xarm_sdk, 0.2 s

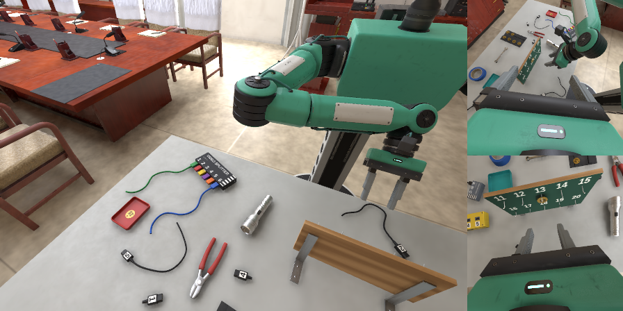R 497 -31 223, 61 -8 -79, -13 -99 0, 50. L 475 147 434, 20 -76 -62, -98 -16 -12, 110. Base. Camera 901 -273 676, -68 -24 -70, -32 95 -1
right.set_servo_cartesian([497.3, -31.2, 223.0, 180.0, -37.6, -7.5])
right.set_gripper_position(388)
left.set_servo_cartesian([475.3, 146.6, 434.4, -169.1, -51.0, -89.2])
left.set_gripper_position(850)
base.move(0.0, 0.0, 0.0)

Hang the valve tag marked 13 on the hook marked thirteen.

finish()
